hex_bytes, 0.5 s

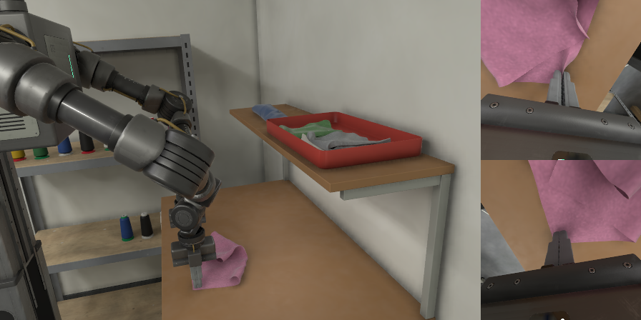R -155 578 783, 0 100 0, 98 0 22, 0. L -202 578 991, 0 100 0, -98 0 -22, 2. Base. Camera 592, -2 30 95, 100 7 0

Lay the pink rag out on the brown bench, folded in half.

8018077E8800800800ED58037EA800800800800F45800800800
